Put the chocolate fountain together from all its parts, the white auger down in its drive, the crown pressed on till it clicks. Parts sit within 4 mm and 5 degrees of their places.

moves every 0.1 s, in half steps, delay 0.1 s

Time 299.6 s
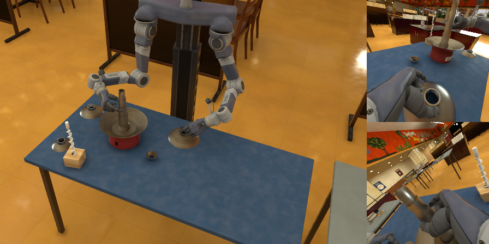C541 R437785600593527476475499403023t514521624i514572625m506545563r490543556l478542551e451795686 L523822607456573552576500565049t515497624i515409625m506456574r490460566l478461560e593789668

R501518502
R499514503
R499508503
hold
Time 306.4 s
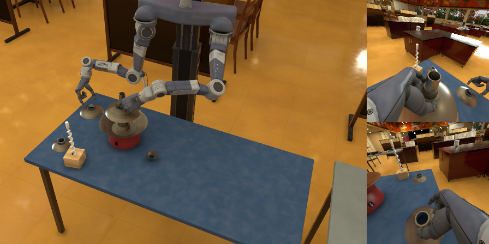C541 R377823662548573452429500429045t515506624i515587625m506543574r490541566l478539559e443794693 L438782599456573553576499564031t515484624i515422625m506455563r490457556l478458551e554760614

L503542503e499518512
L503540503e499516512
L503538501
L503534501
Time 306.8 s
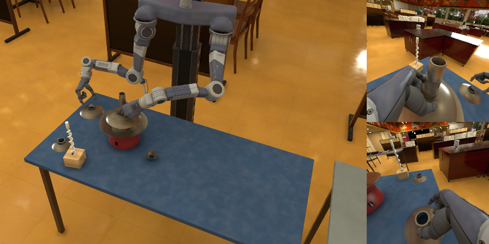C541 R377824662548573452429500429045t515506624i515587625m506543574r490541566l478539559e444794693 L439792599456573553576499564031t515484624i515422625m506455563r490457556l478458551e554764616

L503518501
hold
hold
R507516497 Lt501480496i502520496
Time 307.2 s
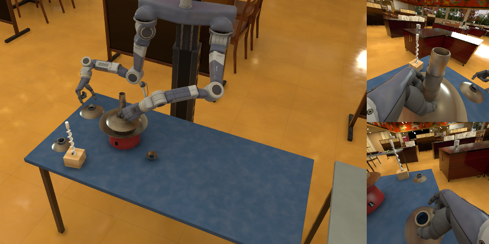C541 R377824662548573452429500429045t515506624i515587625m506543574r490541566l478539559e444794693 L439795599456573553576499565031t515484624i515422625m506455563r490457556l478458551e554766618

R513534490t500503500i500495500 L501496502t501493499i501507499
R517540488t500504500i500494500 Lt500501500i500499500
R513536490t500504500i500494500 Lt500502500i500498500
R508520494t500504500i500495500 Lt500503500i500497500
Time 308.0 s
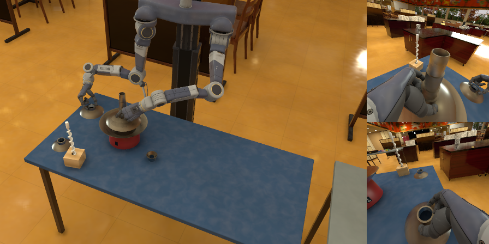C541 R380832660548573452429500429032t515513624i515576625m506543574r490541566l478539559e447795694 L438795599456573553576499565047t515495624i514411625m506457567r490458558l478460553e554766618

Rt500504500i500500501 Lm500500506r500501504l500501503
Rt500504500i500501500 Lm500499504r500499504l500500503
Rt501504499i501495499 Lr500500502l500500502
R503496501t501514498i502484497m500500498r500500498l501500498 L504496500r500500502
R503478501t502523495i503476494m500500497r500500497 L515486489t500499500m500500501
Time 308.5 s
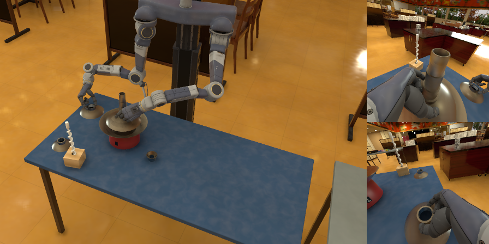C541 R380832660548573452429500429028t515516624i515575625m506543574r490541566l478539559e447795694 L438795599456573553576499565049t515497624i514410625m506456573r490458564l478460558e554766618

R503454501t502526494i503475493m500500497l501501497 L526472475r500501501l501500501
R504428498t503527494i503475493m500500497r500500497 L540458456r500501501
R506406493498498501500m500500497r500500497l500500498 L554454443497500497500
R511396484m500500497l500500498 L565478440486500489500r500500501l500501501e530472480
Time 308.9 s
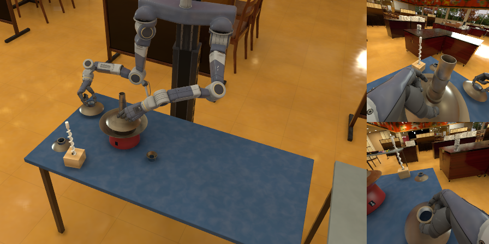C541 R380824659548573452429500429026t515517624i516573625m506543571r490540563l479540556e447795694 L443790594456573553576499565049t515497624i514410625m506456574r490459565l479460559e557764616

R516396477499496498500m500500497r500500497l500500498 L569512443478500481500r500500501e534476483
R522398471 L565540449473500479500
R525400463500496500500m500500497r500501497l500501498 L557554457472500477500
R530406454500494500500 L552562464472502475500
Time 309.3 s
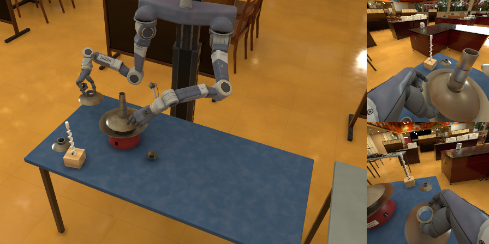C541 R383801655549573453431500428026t515517624i516573625m506543567r490540560l479540554e444795692 L457791581465584541576499565049t515497624i514410625m506456574r490460566l479461560e564760613

R533412446500494500500m500500497r500501498l500501498 L549568467470502476500
R538420442497494499500 L546574471470500476500e515504504
R542424437497492499500m500501498r500501498 L541578473470500476500e511504504
R543424435500492500500e473488479 L537578475471500478500e504508505
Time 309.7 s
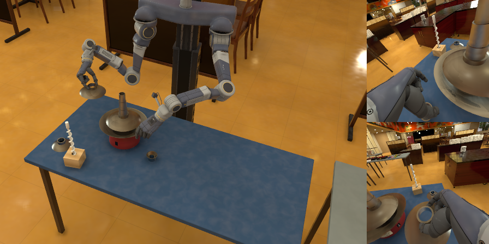C541 R390783643551573455434500425026t515517624i516573625m506543564r490541557l478541552e440793688 L469807572482596522576499564049t515497624i514410625m506456574r490460566l479461560e568760614

R542426433500494500500 L534574478473500479500
R542426433497494499500 L528558483479500483500
R542426433497492499500e463478466 L520540491486500489500
R542426433500492500500e453474477 L511518495491500495500
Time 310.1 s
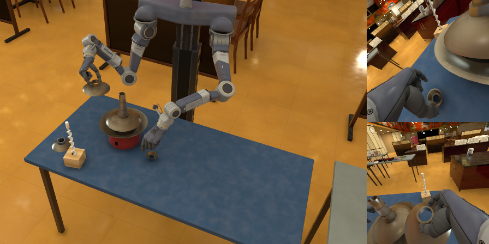C541 R399767628553573458438500422027t515517624i516573625m506544563r490542556l478541551e434790682 L476823566498600503577500564049t515497624i514410625m506456574r490460566l479461560e568763615

R543426435500494500500e444470488
R548428435500494500500e441464489
R553434437499492498500e449462479
R570452447497492499500e476474471
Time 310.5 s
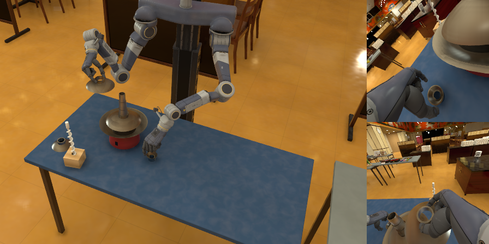C541 R409751614555574461442500418027t515517624i516573625m506544563r490542556l478541551e422783678 L478825565500600500577500564049t515497624i514410625m506456574r490460566l479461560e568763616

R587474459498492501500
R594502480500492500500
R590522500499492498500t504527494m500501500r499501500
R568528511497494499500
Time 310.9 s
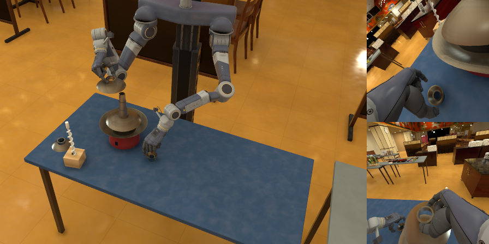C541 R426746605558574465448500415027t515517624i516573625m506544563r490542556l478541551e421780673 L478825565500600500577500564049t515497624i514410625m506456574r490460566l479461560e568763616

R544522511498496501500
R521512508
R508504503
L501500502
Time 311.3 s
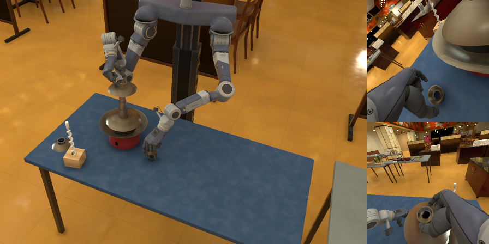C541 R437751606559573466450499413027t516517624i516573625m506545563r490543556l478541551e429785676 L478825565500600500577500564049t515497624i514410625m506456574r490460566l479461560e568763616

hold
hold
hold
Lt500501500i501499500m500500501
Lt500504501i503495501m499499512
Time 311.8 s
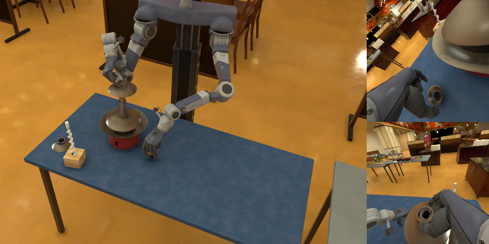C541 R437751606559573466450500413027t516517624i516573625m506545563r490543556l478541551e429786676 L478825565500600500577500564049t515497624i515410625m506456574r490460566l479461560e568763616

Lt500509500i506489500m499486534
Lt500513499i506489500m499456547
Lt500511498i506490498m501443537
Lm501452517
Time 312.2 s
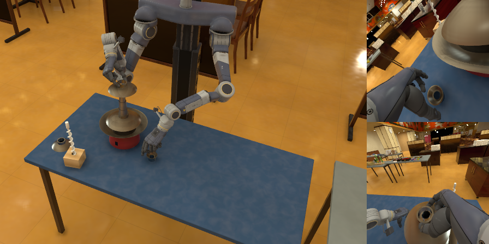C541 R437751606559573466450500413027t516517624i516573625m506545563r490543556l478541551e429786676 L478826565500600500577500564078t515508624i521398625m505432618r490460566l479461560e568763616

Lm501474502
hold
hold
hold
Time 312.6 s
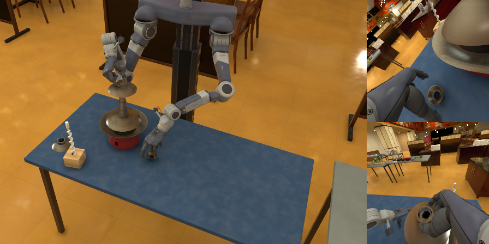C541 R437751606559573466450500413027t516517624i516573625m506545563r490543556l478541551e429786676 L478825565500600500577500564096t515512623i523399626m506394625r490460566l479461560e568763616

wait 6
R502504484 Lt500490502i501505500m500508501
R501516467 Li501509500m500513501
R500538471502500499500 Lt500491501m500512500
R502558484 Lt500495500m500504499
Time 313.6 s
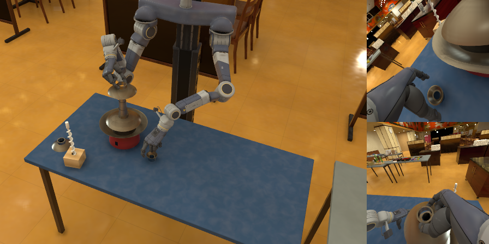C541 R437753602559573466451500413027t516517624i516573625m506545563r490543556l478541551e429786676 L478825566500600500577500564088t515505624i524404627m506401626r490460566l479461560e568763616

R502566495 Lt500496500i500499499m500503500
R503562501 Lm500502500
R502554504 Lt500489501i499504500m500508500r500500498l500499498
R501548502 Lt500496500i500501500m500502500r500500499l500499500
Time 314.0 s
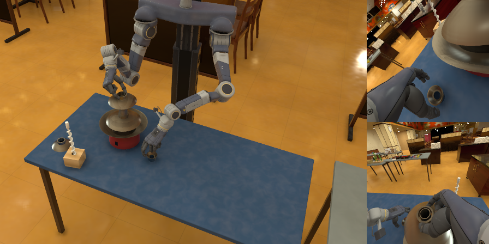C541 R437766600560573467451501413027t516517624i516573625m506545563r490543556l478541551e438791683 L478825565500600500577500564077t515499625i524407626m506407625r490460566l479461560e568763616

R501544502 Lt500487500i500506500m500505499r500500498l501499498
R501542502 Lt500505499i500499500m500497500r500500501l501500501
R501540502
R502534504
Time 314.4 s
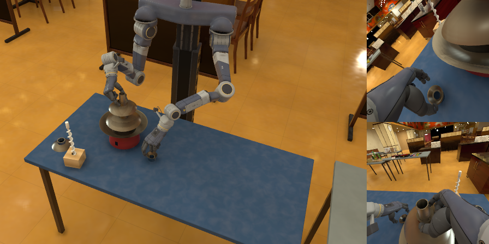C541 R437777600560573467451500413027t516517624i516573625m506545563r490543556l478541551e445794689 L478826565500600500577500564063t515490625i524412626m506412625r490460565l479460558e568763616

R502520504 Lm500498500
hold
hold
hold
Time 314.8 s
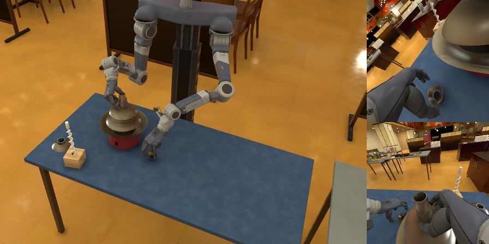C541 R437782600559573466450500413027t516517624i516573625m506545563r490543556l478541551e449795692 L478825565500600500577500564075t515498624i523409626m506408625r490460566l479461559e568763616

hold
hold
L499500503
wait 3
Rt501514498i501487498
R501496502t501500500i500499500
Rt500498500i500501500
Rt500497500i500502500
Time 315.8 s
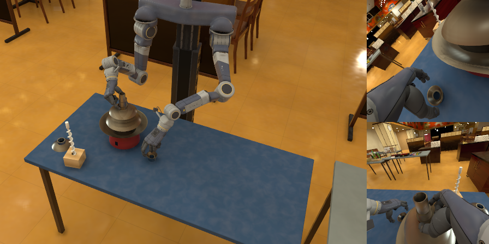C541 R437781600559573467450500413029t516516625i516574626m506545563r490543556l478541551e448795692 L477826566500600500577500564075t515498624i523409626m506408625r490460566l479461559e568764616

Rt500497500i500503500
R499496503t500494500i500508500m500499503r500499502l500499502
R489488509t500491500i500511500m500499506r500498504l500499504
R475476518t499493500i499509500r500499503l500499503
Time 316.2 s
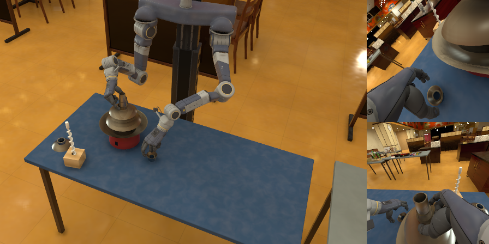C541 R437781600559573466450500413034t516512625i516578626m506545563r490543557l478541552e448795692 L477826566500600500577500564075t515498624i523409626m506408625r490460566l479461559e568764616

R455464527t499497500m500500506r500499506l501498503
R439460531500502500500t499503500i499499500m500499506r500499506l501499505
R425482523500512500500t500510500i500491500m500499504l501499504
R418514508500522500500t500503500i500498500m500500503r500500503l501500503
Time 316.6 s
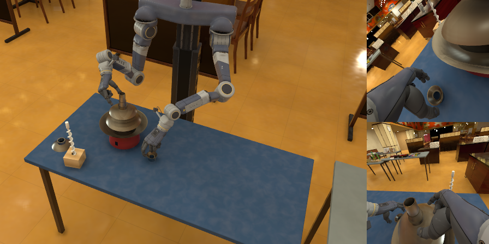C541 R427775605559573466450500414044t515507625i515586626m506544571r490540563l478539557e442794689 L477826566500600500577500564075t515498624i523409626m506408625r490460566l479461559e568764616

R421540494500528500500t501508500i501493500m500500501r501500500l501500500
R425554485500532500500t500497500i500504500r500500501l500500501
R427560484499534503500
R427562484499534503500
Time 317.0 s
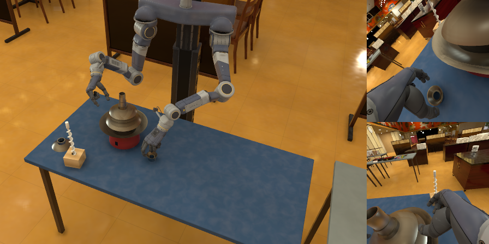C541 R409782604552573455434501425033t516514625i515580626m506543574r490540566l479539559e442794689 L477826566500600500577500564075t515498624i523409626m506408625r490460566l479461559e568764616

R427560484500532500500
R428560482500532500500
R428560482501534502500e497500503
R428560482501534502500
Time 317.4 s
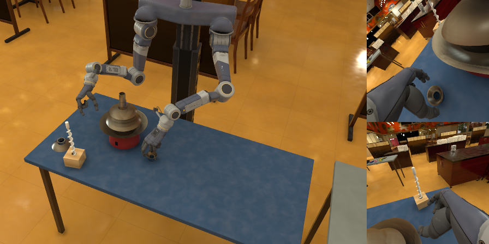C541 R392795599540573444418501443039t515510625i515585626m506543574r490540566l478539560e445794690 L477826566500600500577500564075t515498624i523409626m506408625r490460566l479461559e568764616

R428560482498534501500
R428560482498534501500
R428558482501534502500
R428558482501534502500
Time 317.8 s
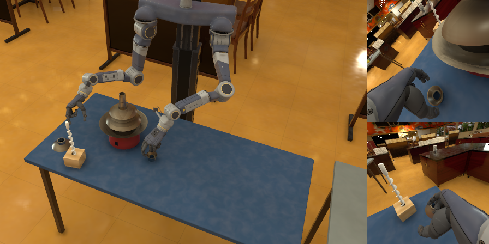C541 R376809595525573436406501465040t515510625i515585626m506543574r490540566l478539560e443794689 L477826566500600500577500564075t515498624i523409626m506408625r490460566l479461559e568764616

R433556482499532503500
R439550481499530503500
R454538485498524501500
R469526490500516500500 L503498501
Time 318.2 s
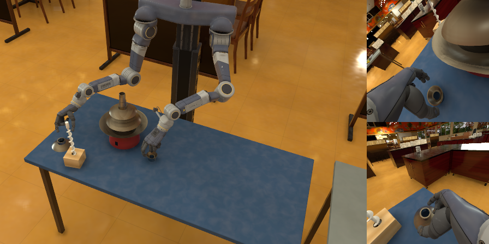C541 R360821590509573432401500487040t515510625i515585626m506543574r490540566l478539560e438791683 L477826566500600500577500564075t515498624i523409626m506408625r490460566l479461559e568764616

R485512496501510502500
hold
hold
L501498502
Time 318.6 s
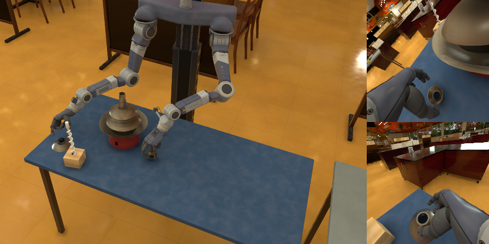C541 R355825589503573432400500495040t515510625i515585626m506543574r490540566l478539560e437790680 L477826565500600500577500564075t515498624i523409626m506408625r490460566l479461559e568764616

R502500499
R502516495
R501532488t500504500i500497500
R502540486t500505500i500496500
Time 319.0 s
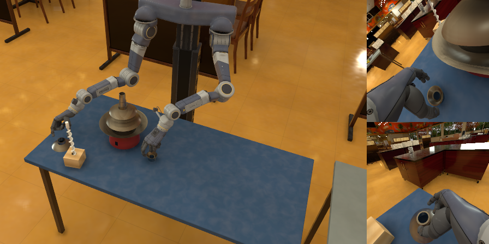C541 R355828588503573432400500495039t515510625i515585626m506543574r490540566l478539560e437790680 L477826565500600500577500564075t515498624i523409626m506408625r490460566l479461559e568763616

R502534486
R504520494t500504500i500496500
R502504499t500503500i500495500
Rt500503500i500495500
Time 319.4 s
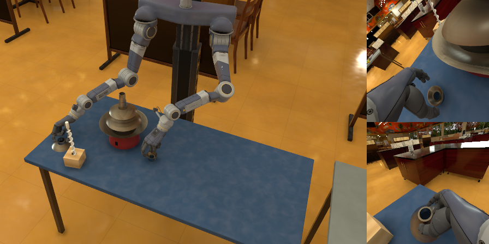C541 R355834585503573432400500495032t515515625i515580626m506543574r490540566l478539560e436789677 L477826565500600500577500564075t515498624i523409626m506408625r490460566l479461559e568763616

Rt500504500i500494500
Rt500504500i500494500
Rt500504500i500494500
Rt500500499i500497500
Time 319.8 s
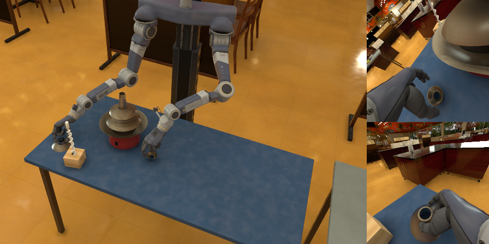C541 R355834585503573432400500495025t515518625i515573626m506543574r490540566l478539560e435789677 L477826565500600500577500564075t515498624i523409626m506408625r490460566l479461559e568763616

Rt501509498i501490498m500500499r500500499l501500499
R501494502t501519496i502481495m500500497r500500497l501500497
R501476502t502527493i503474491
R503454503i503475492m500500497r500500497
R506428504500498500500t502527493i504475492m500500497r500500497l501501497
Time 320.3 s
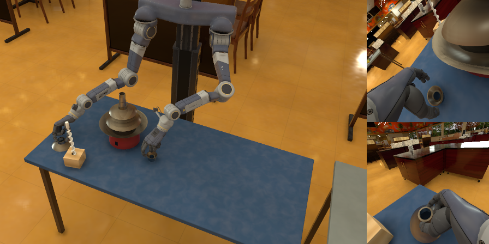C541 R355832585503573432400500495022t515520624i515570625m506543571r490540564l479539558e436789677 L477826565500600500577500564075t515498624i523409626m506408625r490460566l479461559e568763616

R511406504500496500500m500500497
R518394505500494500500m500500497r500500497
R527396508500492500500m500500497r500500497l500500498
R538400512500490500500e497502508
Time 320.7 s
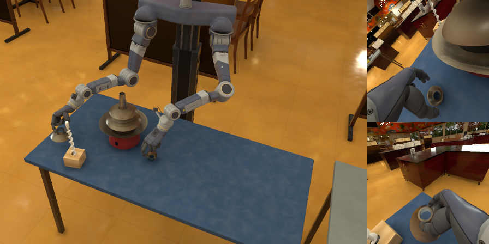C541 R357814586505573432400500493022t515520624i515570625m506543568r490540561l479540555e436789678 L477826565500600500577500564075t515498624i523409626m506408625r490460566l479461559e568763616

R548402514500488500500m500500497r500501497l500500498
R557408514500484500500
R566414515499482498500
R571420517499480498500m500501498r500501498l500501499
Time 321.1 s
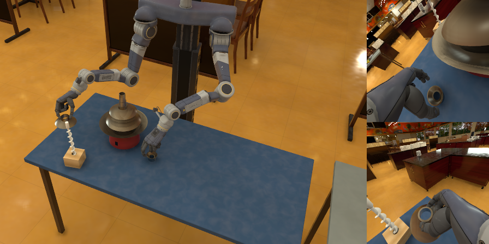C541 R367793589510573433401500484022t515520624i515570625m506543565r490541558l479540553e437790680 L477826565500600500577500564075t515498624i523409626m506408625r490460566l479461559e568764616

R576424519500478500500
R579428520500478500500
R579428520500476500500m500501500r499502499l500501499
R581428519500476500500
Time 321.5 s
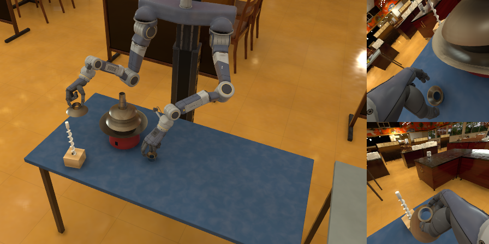C541 R383777593520573435405500470022t515520624i515570625m506544563r490542556l478541551e437790680 L477826565500600500577500564075t515498624i523409626m506408625r490460566l479461559e568764616

R581428519499478498500
R581428519499478498500
R579428520500476500500e473482479
R579428520500476500500e468476473
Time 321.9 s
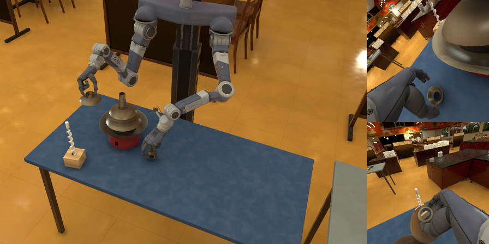C541 R401762597531573439411500455023t515520624i515570625m506545563r490543556l478542551e435789677 L477826565500600500577500564075t515498624i523409626m506408625r490460566l479461559e568764616

R581430519500478500500e469472465
R587442518500476500500e477476464
R590458521500474500500t503527493
R590492521499472498500
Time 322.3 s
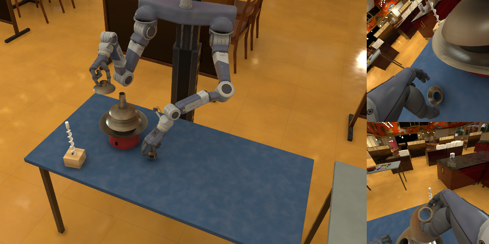C541 R418748602540573445420499441023t515520624i515570625m506545563r490543556l478542551e429784671 L477826565500600500577500564075t515498624i523409626m506408625r490460566l479461559e568763616

R583520520499474498500
R564532515501482497500
R540528511500488500500
R518516505500494500500
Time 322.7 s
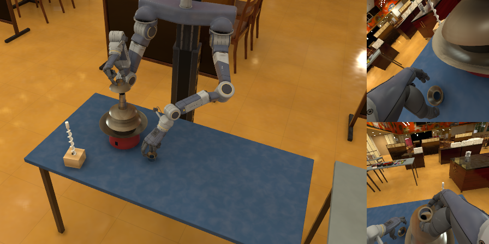C541 R436750606549573453431500428023t515520624i515570625m506545563r489543556l478542551e434787673 L477826565500600500577500564075t515498624i523409626m506408625r490460566l479461559e568763616

R505506502
hold
R501498502
R502498499
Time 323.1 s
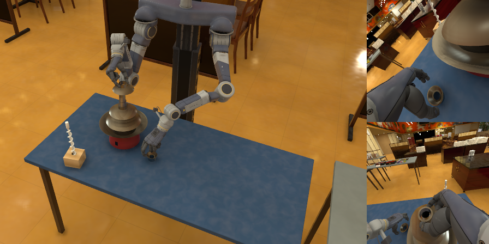C541 R438752606551573454433500426023t515520624i515570625m506545563r489543556l478542551e437789675 L477826565500600500577500564075t515498624i523409626m506408625r490460566l479461559e568763616

R499504487
R498510475502500499500
R497522473
R497532479502500499500
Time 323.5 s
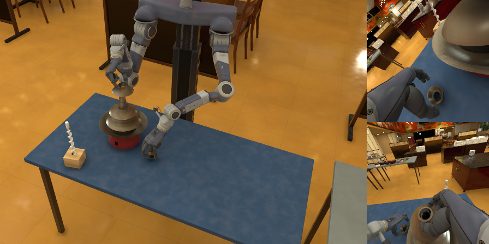C541 R438754603551573455433501426023t515520624i515570625m506545563r489543556l478542551e437789675 L477826565500600500577500564075t515498624i523409626m506408625r490460566l479461559e568763616

R500538491
R502538499
R502538504
R502538504
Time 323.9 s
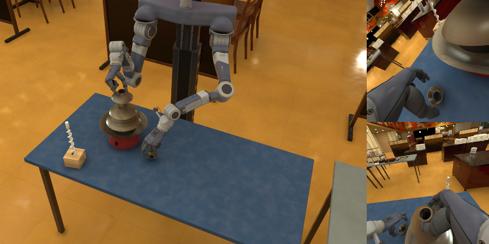C541 R437762600551573455433502426023t515520624i515570625m506545563r489543556l478542551e442792680 L477826565500600500577500564075t515498624i523409626m506408625r490460566l479461559e568763616

R501536502
R503530501
R503516501
hold
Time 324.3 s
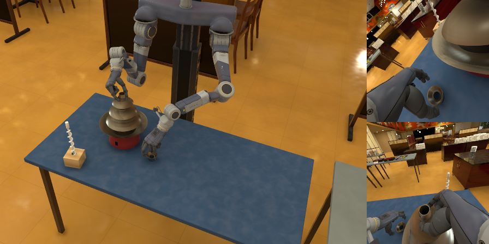C541 R437770600551573455433502426023t515520624i515570625m506545563r489543556l478542551e447794687 L477826565500600500577500564075t515498624i523409626m506408625r490460566l479461559e568763616

hold
Rt503521495i502481495
Rt501507499i501494499
R501498502t500499500i500501500
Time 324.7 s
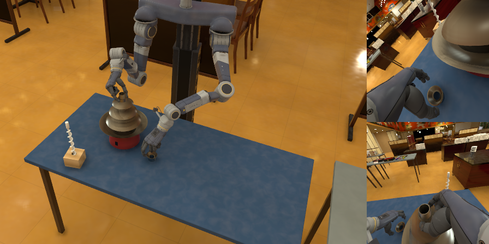C541 R437770600551573455433502426023t516520624i515570625m506545563r490543556l478542551e448794687 L477826565500600500577500564075t515498624i523409626m506408625r490460566l479461559e568763616

Rt499498500i500502500
Rt500497500i500503500
R500498504t500496500i500504500
R490488513t500490500i500511500m500499505r500498504l501498504
R476474524t500492500m500500506r500499504l500499503
